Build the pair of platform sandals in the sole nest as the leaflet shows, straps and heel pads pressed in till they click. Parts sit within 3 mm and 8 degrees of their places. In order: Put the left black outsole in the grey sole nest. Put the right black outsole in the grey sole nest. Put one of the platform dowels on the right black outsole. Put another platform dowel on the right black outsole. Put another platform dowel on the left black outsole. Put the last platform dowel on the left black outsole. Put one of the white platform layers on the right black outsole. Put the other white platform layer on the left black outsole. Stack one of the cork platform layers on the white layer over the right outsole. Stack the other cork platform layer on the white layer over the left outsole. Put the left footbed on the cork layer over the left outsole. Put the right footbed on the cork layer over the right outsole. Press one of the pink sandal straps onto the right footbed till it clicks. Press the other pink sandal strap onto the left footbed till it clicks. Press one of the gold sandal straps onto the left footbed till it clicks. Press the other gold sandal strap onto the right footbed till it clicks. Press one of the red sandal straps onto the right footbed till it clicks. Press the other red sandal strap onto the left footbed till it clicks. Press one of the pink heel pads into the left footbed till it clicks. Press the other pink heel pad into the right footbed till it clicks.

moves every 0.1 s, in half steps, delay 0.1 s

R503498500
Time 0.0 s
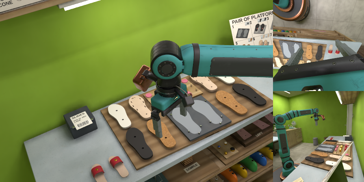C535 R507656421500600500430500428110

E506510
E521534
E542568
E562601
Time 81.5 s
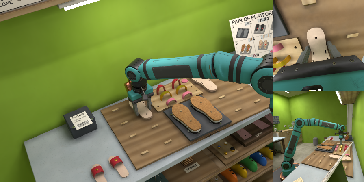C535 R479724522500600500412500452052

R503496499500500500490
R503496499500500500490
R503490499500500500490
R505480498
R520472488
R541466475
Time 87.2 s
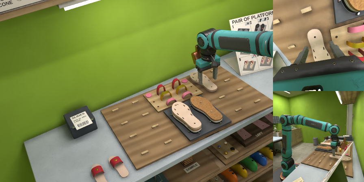C535 R563717561500600499407499463072

hold
R500500500
hold
hold
hold
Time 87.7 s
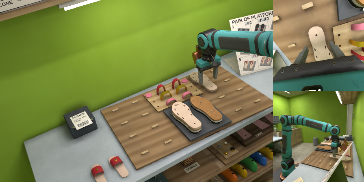C535 R563718562500600500407500463072

hold
R499498497
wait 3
R500508496
R500518496
R500526496
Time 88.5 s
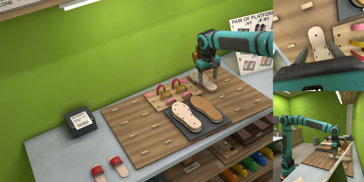C535 R563719562500600500407500463072

R499528497
R501522498
R501514498
R501508498
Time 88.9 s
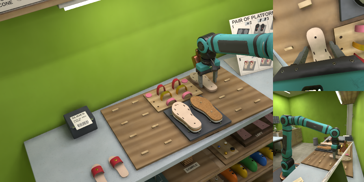C535 R563723562500600500407500463072

R501502498500500500460
R501500498500500500460
R501498498500500500460
R499498497500500500490
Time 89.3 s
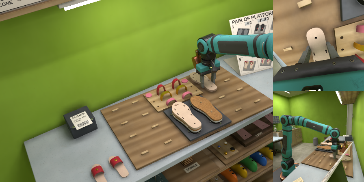C535 R563724562500600500407500463052

R499496497500500500490
R499490497500500500490
R500482494
R499472476
R496466451
R489462409
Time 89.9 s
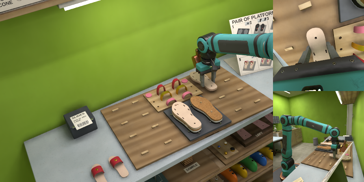C535 R563722560500600500407500463052

R484460373
R480460347
R479464338
R480472337
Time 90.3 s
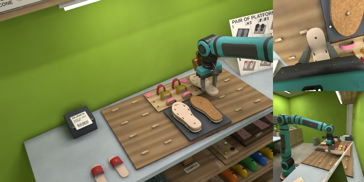C535 R560716540500600501407500463052

R479478337
R480484345
R483490360
R486496389
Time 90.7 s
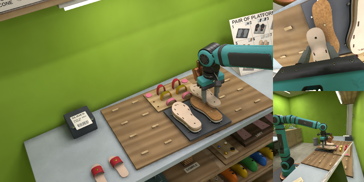C535 R557712515500600501407500463052

R492500419
R495504453
hold
hold
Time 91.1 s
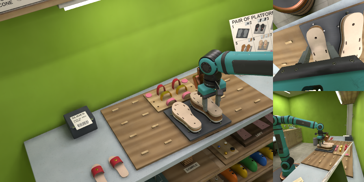C535 R555713502500600500407500463052

R501500498
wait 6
R503498499
hold
hold
R503500499
R503504499503498499500
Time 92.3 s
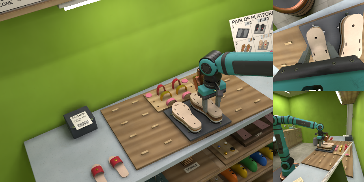C535 R555713502500600500407500463052

R503508499
R501512498
R500512500
R500510500
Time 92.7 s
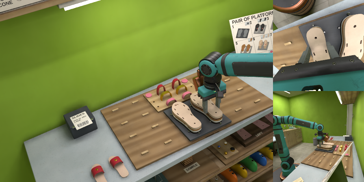C535 R555715502501600501408501462052

R502506501
hold
hold
hold
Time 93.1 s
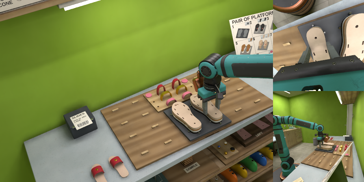C535 R555716502500600501408501462052

R501500498500500500510
R501500498500500500508
hold
hold
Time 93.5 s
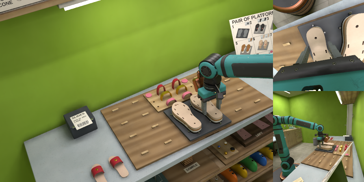C535 R555717502500600500408501462059

R501496498
R503486499
R502474501500498500500
R495458513500486500500
R484450528500466500500
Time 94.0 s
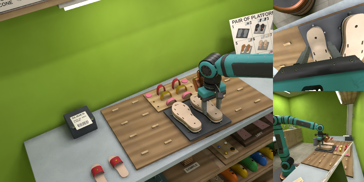C535 R555715502501600500408501462060

R470450554500434500500
R457456579500406500474
R447468597500386500500
R446478603500378500500
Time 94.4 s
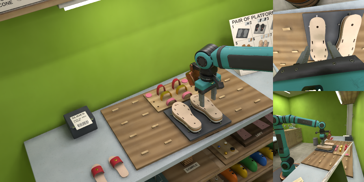C535 R551708509500600501423501436056

R443488605500374500500
R443496604500374500500
R446508600500380500500
R452520592500390500500
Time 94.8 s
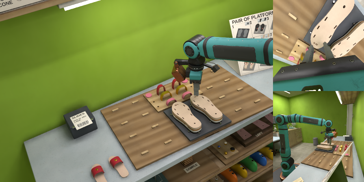C535 R542705526500600500482500402034

R463536572500412500500
R472548551500436500500
R484544529500462500500
R493530512
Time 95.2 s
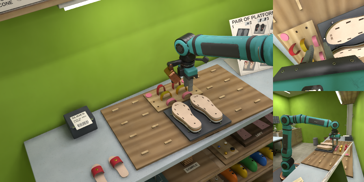C535 R535710539500600500535500406034

hold
hold
hold
hold
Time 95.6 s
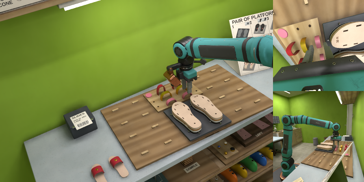C535 R534714541500600500543500410034

R500498500
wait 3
R501508498
R501518498
R501524498
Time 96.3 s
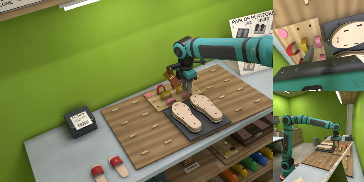C535 R534714541500600500543500410034

R501524498
R501518498
R501514498
hold
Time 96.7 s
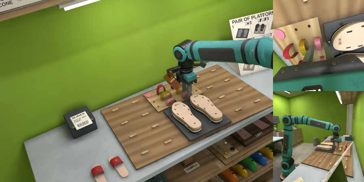C535 R534719541500600500543500410034

R503502499500500500466
hold
hold
R501498498
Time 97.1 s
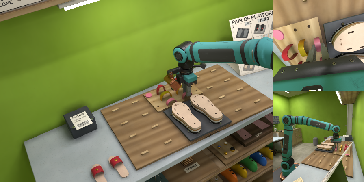C535 R534720541500600500543500410017

hold
R501492498
R501486498
R501476498
R503466495
R512440479
